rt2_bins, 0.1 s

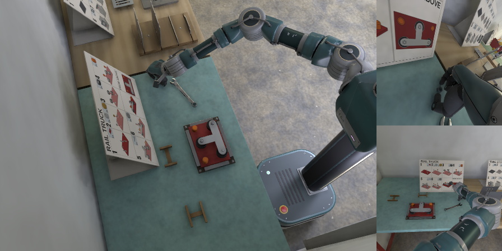R 631 -511 -4, 0 -1 -100, 56 -83 1, 12, tips 17 28 106, 17 67 108, 6 43 74, -10 40 66, -22 39 60. Base. Camera 730 291 1245, -12 -40 -91, -96 29 0

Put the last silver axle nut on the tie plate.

0 128 128 128 128 128 128 241 128 129 128 128 127 128 128 128 128 128 128 128 128 128 128 128 128 128
